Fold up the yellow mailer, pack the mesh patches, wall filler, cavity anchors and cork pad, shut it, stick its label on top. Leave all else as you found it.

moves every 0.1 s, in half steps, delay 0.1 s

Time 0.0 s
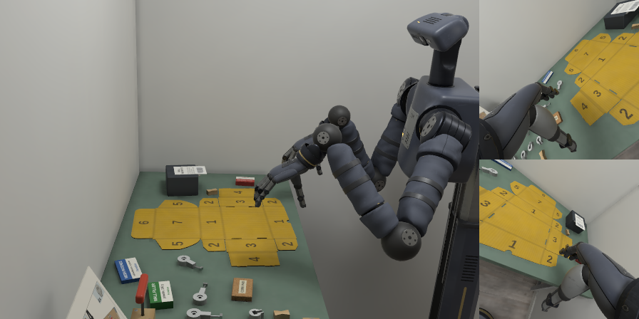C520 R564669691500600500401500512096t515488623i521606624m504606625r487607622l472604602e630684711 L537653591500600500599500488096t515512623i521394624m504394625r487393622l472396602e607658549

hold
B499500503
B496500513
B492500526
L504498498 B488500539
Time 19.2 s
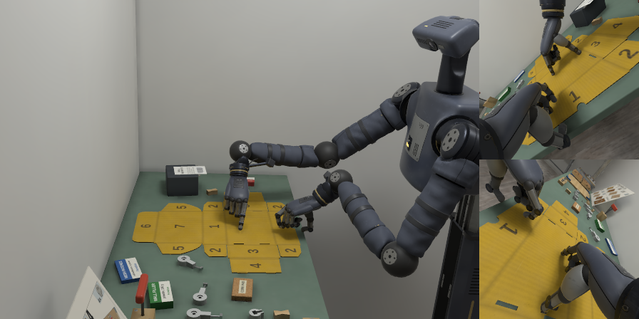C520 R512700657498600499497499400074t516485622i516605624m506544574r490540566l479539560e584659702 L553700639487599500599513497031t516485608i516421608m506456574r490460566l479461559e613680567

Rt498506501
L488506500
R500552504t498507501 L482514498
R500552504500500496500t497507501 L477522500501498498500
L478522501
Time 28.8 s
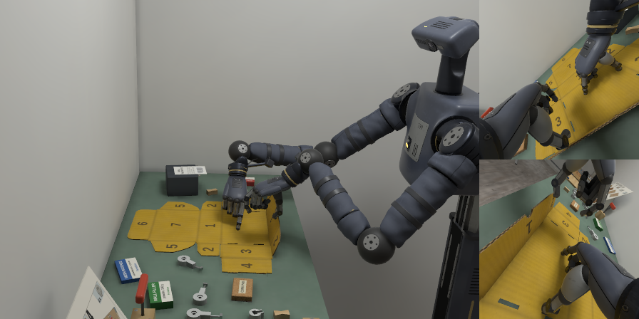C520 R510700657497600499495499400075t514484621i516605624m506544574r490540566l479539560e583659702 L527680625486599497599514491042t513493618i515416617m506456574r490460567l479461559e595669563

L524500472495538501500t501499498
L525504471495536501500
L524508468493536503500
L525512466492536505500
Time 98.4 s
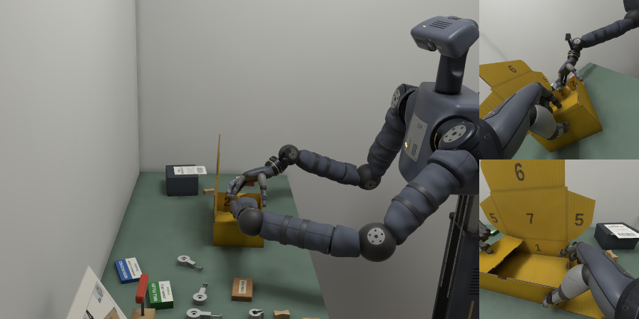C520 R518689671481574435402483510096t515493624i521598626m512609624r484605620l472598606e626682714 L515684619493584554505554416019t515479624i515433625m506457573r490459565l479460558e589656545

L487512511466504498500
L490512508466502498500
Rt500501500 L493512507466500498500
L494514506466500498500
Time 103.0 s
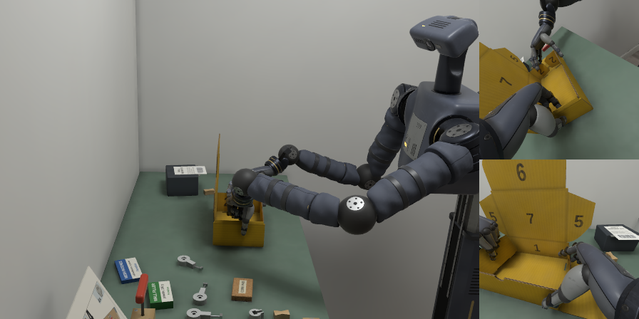C520 R517689671480574435402482509096t516491624i521600626m510607625r484602621l472598606e626682714 L513688617496600500503500400005t515466623i515438624m506454565r490459557l478459552e578641549

L500502493538500500500
L499502495538500500500i506529486m500501498r500499499
L499502495538500500500
L498500496532500501500
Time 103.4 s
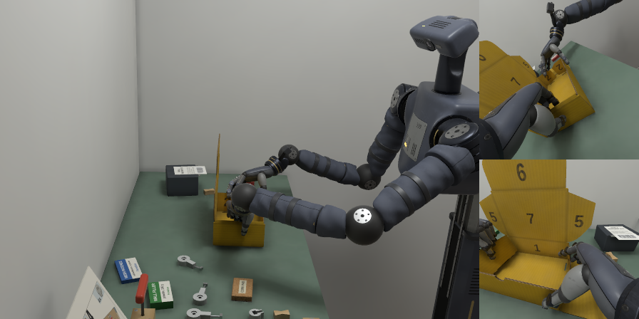C520 R517689671480574435402482509096t515491624i521600626m510607625r484602621l472598606e626682714 L513688616497597524503524403004t515464622i515437624m506454564r490458556l478458551e582647546

L499500502507500500500
L500500507479500499500t505476489i506530485
L499498509467500501500
L499500509462500500500
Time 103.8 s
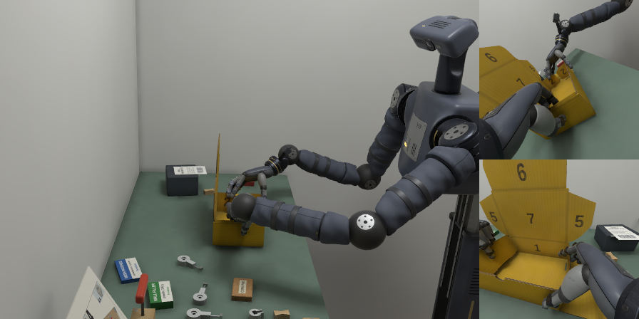C520 R517689671480574435402482509096t515491624i521600626m510607625r484602621l472598606e626682714 L513688616497595530503530405003t515464622i515437625m506455562r490457556l478458551e583649546

L499500509462500500500e473462509
L500500507465500500500
L498500503478500501500t504473488i505527487
L498502499491500499500
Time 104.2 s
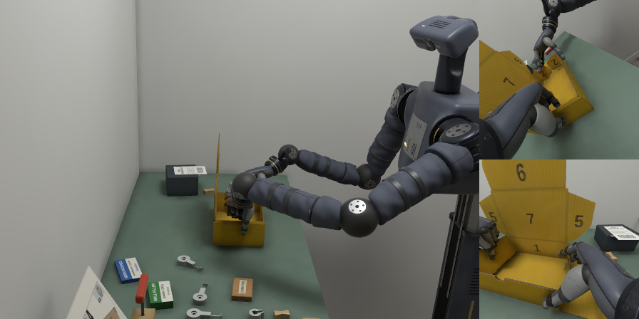C520 R517689671480574435402482509096t515491624i521600626m510607625r484602621l472598606e626682714 L513688617496600503503504400004t516466623i516440623m506455562r490457556l478458551e578641548

hold
hold
L500502496514500499500
L500502493528500501500
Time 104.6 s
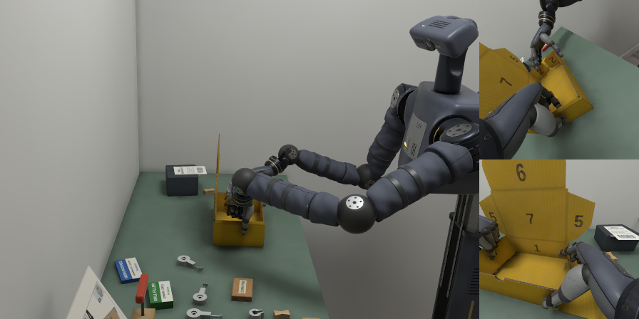C520 R517689671480574435402482509096t515491624i521600626m510607625r484603621l472598606e626682714 L513688617497600500503500400004t516466623i517440623m506455562r490457556l478458551e577640549

L501502491535500500500
L498502492535500500500
L500502493536500499500
L499502495535500500500
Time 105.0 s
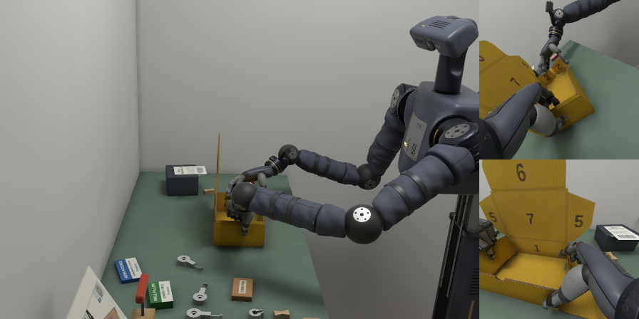C520 R517689671480574435402482509096t515491624i521600626m510607625r484603621l472598606e626682714 L513689617497597523503523403003t516465622i517439624m506455562r490457556l478458551e582646546

L499502495535500500500
L498502496532500501500t504477490i505530485
L499500502509500501500
L500498504482500498500
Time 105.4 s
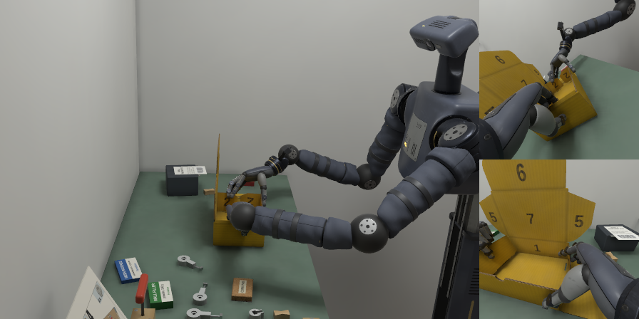C520 R517689671480574435402482509096t515491624i521600626m510607625r484602621l472598606e626682714 L513689616496589546503546411002t516463622i516437625m506455562r490457556l478458551e586652547

L498496508468500499500e483468490
L499498509465500500500
L500498507465500500500
L500500507465500500500
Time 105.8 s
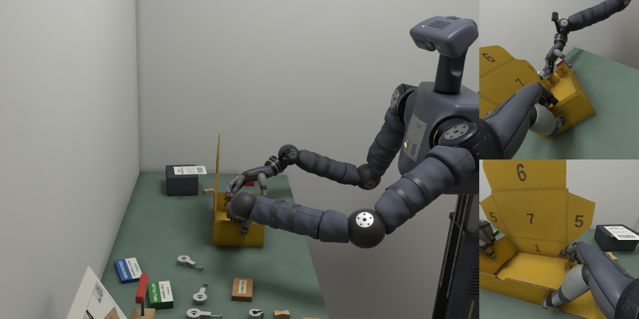C520 R517689671480574435402482509096t515491624i521600626m510607625r484602621l472598606e626682714 L513688616497596528502528404002t516464622i516439624m506455562r490457556l478458551e583647546

L500502507465500500500
L500500507467500501500t504474488i506527486
L499500502478498501500
R500506500 Li505525488
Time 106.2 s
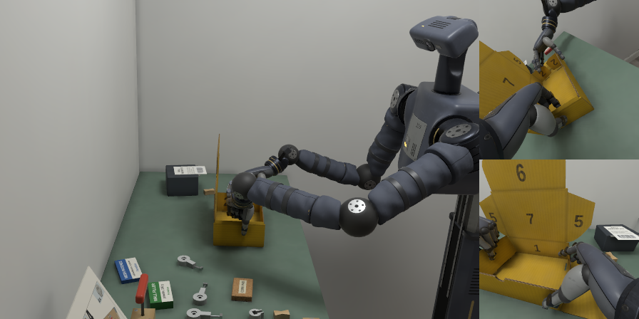C520 R517689671480574435402482509096t515491624i521600626m510607625r484602621l472598606e626682714 L513688617496600503502503400003t516466623i516441623m506455562r490457556l478458551e578641549

L499502497
hold
Lt503475489i504522490
L499508497t503478491i504519492
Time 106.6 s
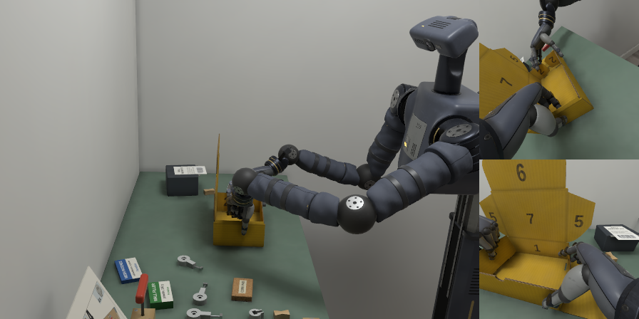C520 R517689671480574435402482509096t515491624i521600626m510607625r484602621l472598606e626682714 L513688617496600500503500400003t516466623i516441623m506455562r490457556l478458551e577641549

L499516497t502481492i503517493
L501520498t501483494i501515494
L501522498t499484494i499514494
L499528497t500485494i500512495
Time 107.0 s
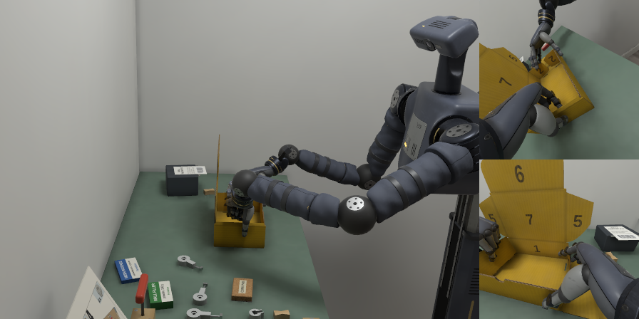C520 R517689671480574436402482509096t515491624i521600626m510607625r484603621l472598606e626682714 L513690617496600500503500400004t518467623i518441623m506455562r490457556l478458551e578641549

Rt500501501 L499534497t500485495i500511496
L499540497t500485495
L498544496i501510497
L498546496
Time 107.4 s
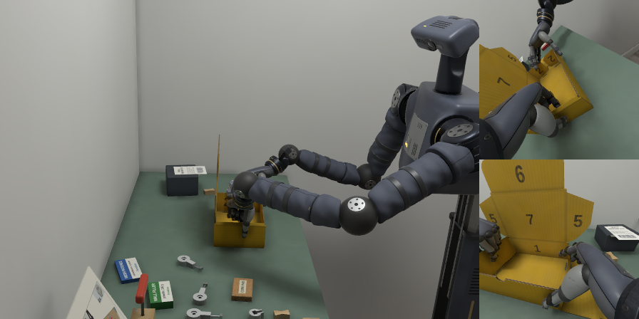C520 R518689671480574435402482509096t515491624i521600626m510608624r484603620l472598606e625682714 L514691617495600500503501400004t516467623i516442622m506455562r490457556l478458551e578642549

L499550495t501485495i502508498
L499550495i501507498
hold
hold
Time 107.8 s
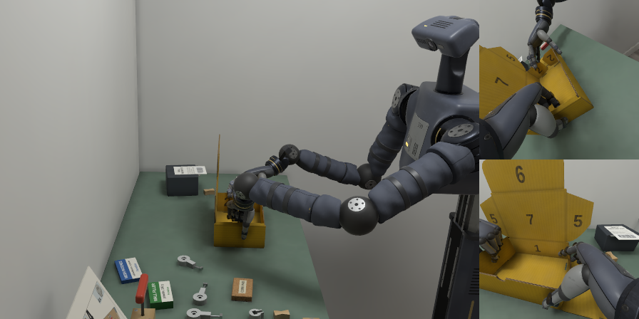C520 R518689671480574435402482509096t515491624i521600626m510608624r484604620l472598606e625682714 L513692618494600500503500400005t516469623i517445621m506454559r490457556l478458551e578642550

hold
L500554493t501481494i501507498
L500560493i501508498
L501562491
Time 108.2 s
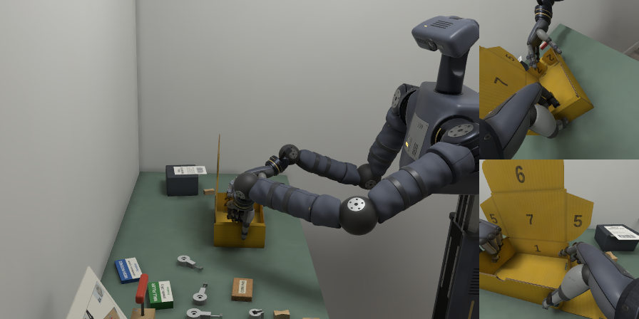C520 R518689671480574435402482509096t515491624i521600626m509608624r484604620l472598606e625682714 L513692618494600499503500400005t516470623i517446621m506455558r490457556l478458551e578642550

hold
hold
L500558488
L500558488t501482495i501502499
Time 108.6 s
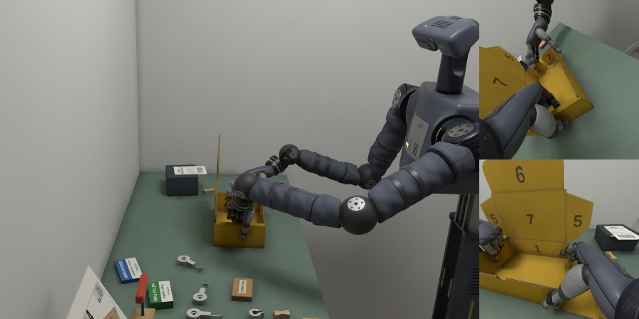C520 R518688671480574435402482509096t515491624i521600626m509608624r484604620l472598606e625682714 L513692618493600499503499400004t516471623i517449621m506455558r490457556l478458551e578642551

Lt501486497i500498501
Lt500489498i499495502
Lt500490498i499494502
Lt500491498i499495501
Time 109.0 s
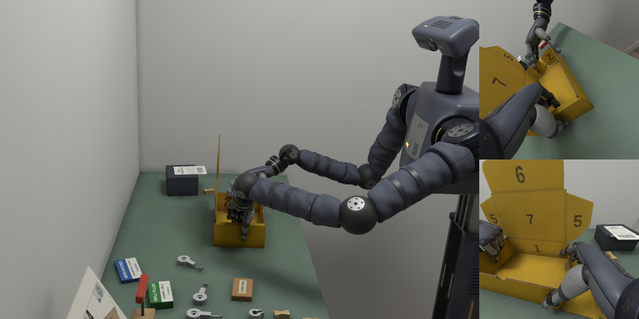C520 R518688671480574435402482509096t515491624i521600626m509608624r484604620l472598606e625682714 L513693618493600498503499400007t516472624i517446622m506455557r490457556l478458551e578643551

Lt500492498i499496501
hold
Lt500493499i500498501m500500507r500500501
Ll501500501
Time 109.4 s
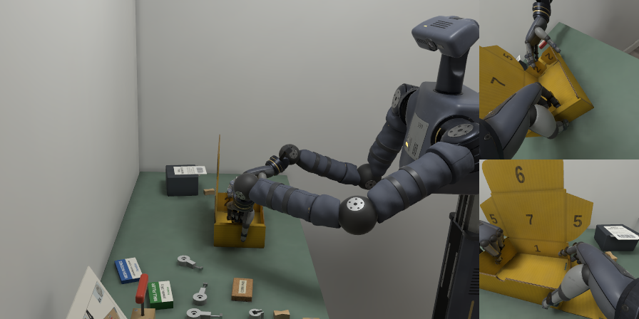C520 R518688671480574435402482509096t515491624i521600626m509608625r484604620l472598606e625682714 L513693619493600498503499400011t516474624i516440623m506456556r490457556l478458551e578643551

Lt500492498m500500508r500500502l501501501
L501556487t501485496i501507498m500500509l501501501
L501562487t502477493i502514495
L502564485t502476493i502514495m500499508r499500500
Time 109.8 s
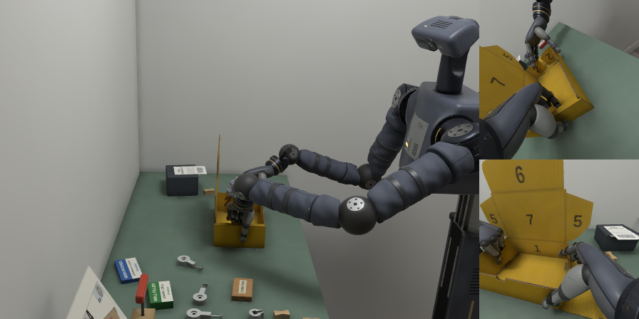C520 R518688671480574435402482509096t515491624i521600626m509608625r484604620l472598606e626682714 L513694619493600499503499400012t515474624i516440624m506456556r490457557l479459552e578643551

L500562484502500492500m500499507l500499499
Lr500499499
hold
Lt502474492i502509496
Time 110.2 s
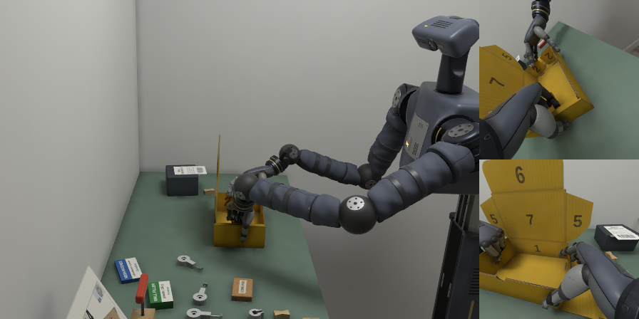C520 R518688671480574435402482509096t515491624i521600626m509608625r484604620l472598606e625682714 L513694619493600498503498400008t516474624i517447622m507456556r490457556l478458551e578643552

L500558484t503465486i503517491
L500554484t503464485i503518490
L500552484
hold
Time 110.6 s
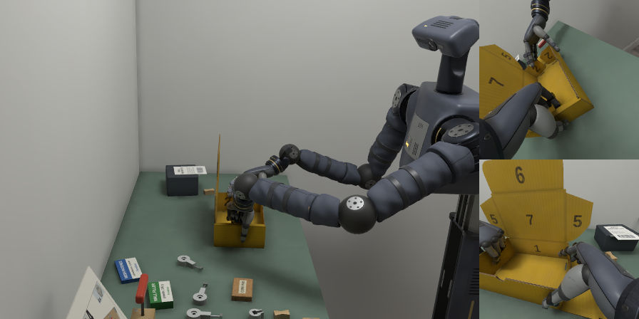C520 R518688671480574435402482509096t515491624i521600626m509608625r484603620l472598606e625682714 L513694619493600497503497400006t516473624i519450621m507456556r490457556l478458551e577643552

hold
L502552485
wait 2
L502542485t503467487i501513493
L503530483t502475492i500505497e509508489
L503520483t501481494i499501499m500499506
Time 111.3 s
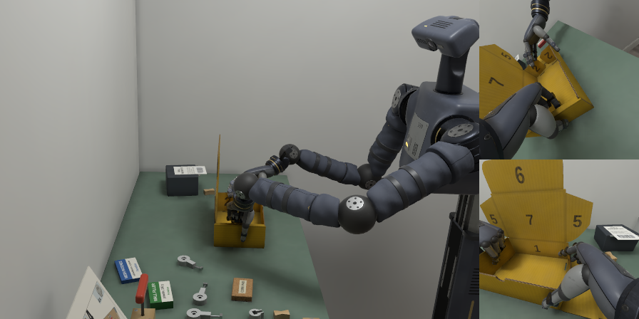C520 R518688671480574435402482509096t515491624i521600626m509607625r484603620l472598606e626682714 L513694619493600497503497400005t515473624i519449621m507456556r490457556l478458551e577643551

L503512483t501485496i499498500
L502504485t501488497i499497501
L501498487t501492498i499498501
Lt501495499
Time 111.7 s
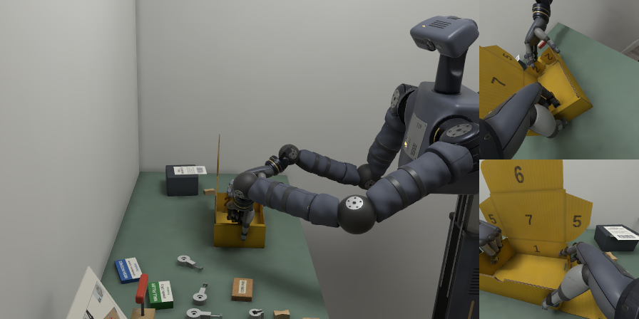C520 R517688671480574435402482509096t515490624i521600626m509607625r484603620l472598606e626682714 L514692617495600497502498400006t515470624i517443623m507454560r490457556l478458551e577641550

L500502493t500495499i500504499
Li500504499m500501502
Lt500496500
L499506497t500494499i501507498m500502503r500501501l500501501
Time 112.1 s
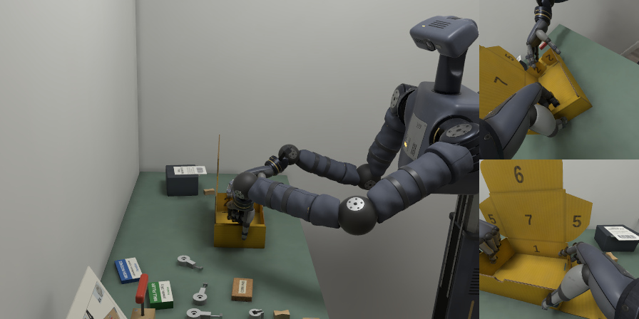C520 R517688671480574435402482509096t515490624i521600626m509607625r484603620l472598606e626682714 L514691616496600499503499400006t515468623i516441624m507454562r490457556l478458551e578641549

Lt501484495i503518493m500502504r500501502l500501502
Lt503472489i506528486m500501503
Lt503469486i505526485m500501501r499500500l501500500
Lt504467485i505524486
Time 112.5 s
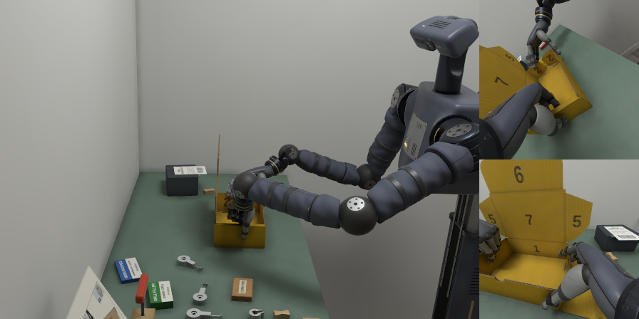C520 R517688671480574435402482509096t515490624i521600626m509607625r484603620l472598606e626682714 L514691616496600499503499400000t515467624i517448622m507455563r490458558l478459553e578641549

Li505524486m500501501r500499498l500499498
hold
Lm500501500
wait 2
L499514497t503472488i504520489
L499522497t502475490i503517491
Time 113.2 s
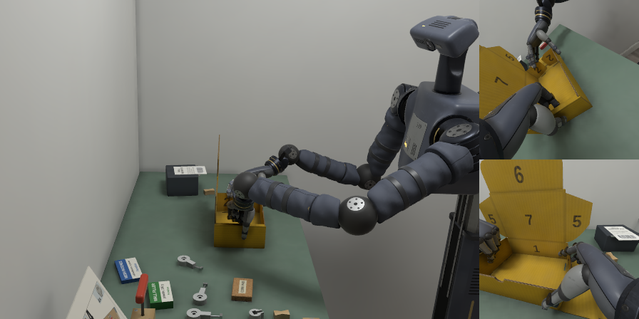C520 R517688671480574435402482509096t515490624i521600626m509607625r484603620l472598606e626682714 L514691616496600499503499400000t515466624i517448622m507454562r490457556l478458551e578641549

L499528497t502477491i503515492
L500536496t501479492i502514493m500501501
L500542496t503478492i502511495
L500548496i501510496
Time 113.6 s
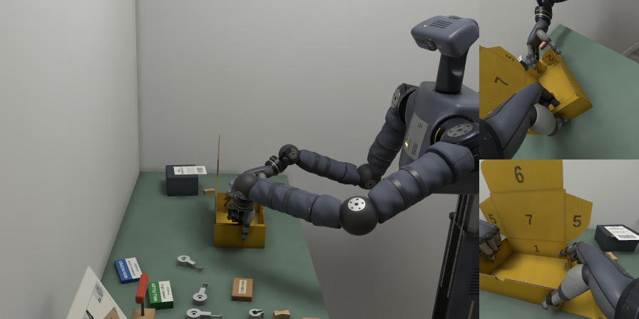C520 R518688671480574435402482509096t515490624i521600626m509607625r484604620l472598606e626682714 L514692617495600499503500400001t515467624i519449622m507454561r490457556l478458551e578642549

L501548494t502479493
hold
Li501508497
hold
L502548492i501509496
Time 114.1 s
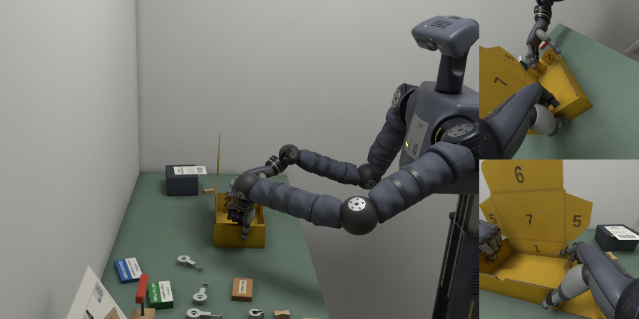C520 R518688671480574435402482509096t515491624i521600626m509607625r484604620l472598606e625682714 L514692617494600499503499400001t515468624i517449622m507454560r490457556l478458551e578642549

L502554492t502477492
L502560492i502510496
L502562492
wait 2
Lt502478493i500506497
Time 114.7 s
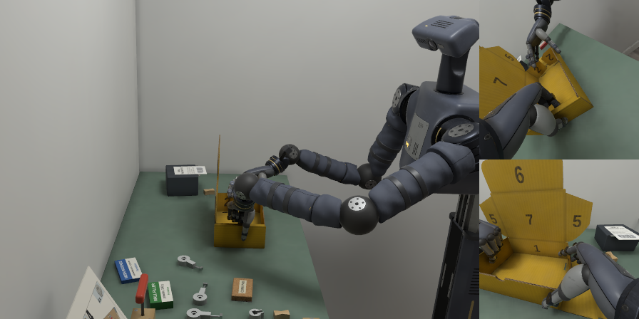C520 R518688671480574435402482509096t515491624i521600626m509608625r484604620l472598606e625682714 L514692617494600499503499400002t515469624i518451621m507455559r490457556l478458551e578642550

L502560489t501482495i499502499
Lt501485496i499500500
Lt501486496i500498501
Lt501487497i500497502
Lt500488497i499496501
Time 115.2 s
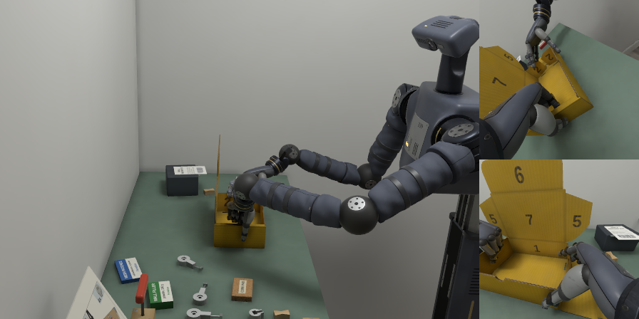C520 R518688671480574435402482509096t515491624i521600626m509607625r484604620l472598606e625682714 L514693617494600499503499400003t515471625i517450622m507455558r490457556l478458551e578642550

Lt500488497i499497501
Lt500489497i499497500m500500506
Lt501487497i500499500m500500507r500501501l501501501
L503562488t501480495i501507498m500500508r500501502
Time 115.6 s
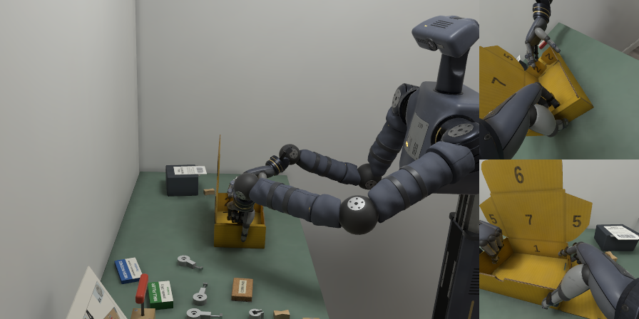C520 R518688671480574435402482509096t515491624i521600626m509607625r484603620l472598606e626682714 L514693618494600498503499400006t515472625i517446623m507455557r490457556l478458551e578642550

L503566488t502473491i502514494m500500507r500500501
R491506499501500498500 L491506499501500498500
Lt502473491m500499506r499499499l500499499
L492510502505500499500i502509496
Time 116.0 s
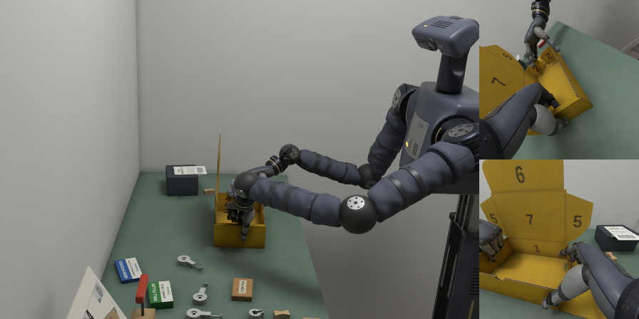C520 R518688671480574436402482509096t515491624i521600626m509607625r484603621l472598606e626682714 L513692617493600496503496400002t515469625i517450622m507455558r490457557l479459552e577642550

Lt502476491i502510495
Lr500500499
hold
L505534496505500496500
